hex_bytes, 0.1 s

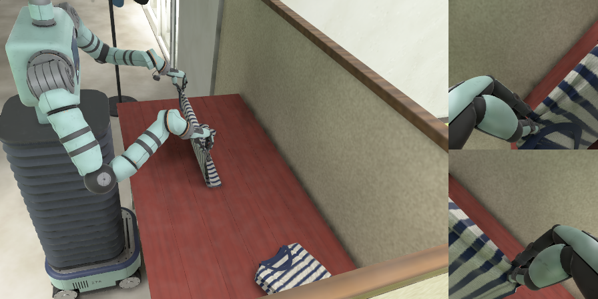R 22 811 977, 25 96 8, 92 -26 28, 2, tips 13 29 105, 18 42 105, 3 44 107. L -105 812 1389, 25 97 7, -93 26 -27, 2, tips 13 -28 105, 18 -42 105, 3 -42 107. Base. Camera 1818, 7 64 77, 99 -11 0

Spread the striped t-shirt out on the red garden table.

7FA7FB7FB800800800FFF800800800800800800800800800800800800800800800FFF800800800800800800800800800800800800
